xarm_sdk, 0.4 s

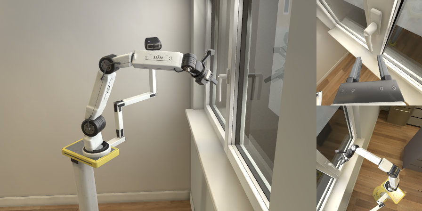R 570 304 1359, 13 81 -58, 99 -16 0, 38. Camera 1084 -801 1665, -56 76 -32, 81 58 -4
arm.set_servo_cartesian([569.7, 304.0, 1359.4, -180.0, -54.9, 80.8])
arm.set_gripper_position(475)

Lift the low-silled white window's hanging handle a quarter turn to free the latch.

arm.set_servo_cartesian([577.2, 349.4, 1309.4, -180.1, -54.9, 81.0])
